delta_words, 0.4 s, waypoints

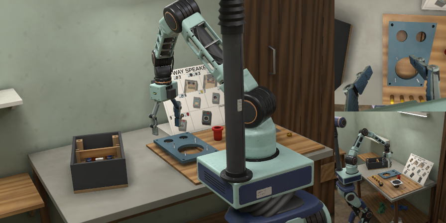R -49 672 1866, 0 100 0, 73 0 68, 108. Base. Camera 796, -2 31 95, 100 7 0

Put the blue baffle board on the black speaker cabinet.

R right 68 down 36 away 28 cw 17 open 15 B500500500
